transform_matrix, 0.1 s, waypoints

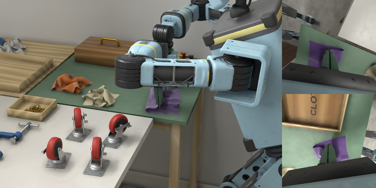R 418 -123 911, -6 -2 -100, -97 -25 6, 1. L 374 78 908, -6 -2 -100, 97 24 -6, 2. Base. Camera -161 1634 1748, 33 -84 -44, -93 -37 1
right matrix: 0.246 -0.967 -0.061 0.418 -0.969 -0.246 -0.015 -0.123 0.000 0.062 -0.998 0.911; gripper: 0.001
left matrix: -0.240 0.969 -0.056 0.374 0.971 0.239 -0.020 0.078 -0.006 -0.059 -0.998 0.908; gripper: 0.002
base: 0.000 0.000 0.000

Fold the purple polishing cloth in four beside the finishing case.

right matrix: 0.251 -0.965 -0.073 0.428 -0.968 -0.251 -0.016 -0.119 -0.003 0.075 -0.997 0.933; gripper: 0.000
left matrix: -0.245 0.967 -0.076 0.377 0.970 0.244 -0.021 0.079 -0.002 -0.079 -0.997 0.932; gripper: 0.000
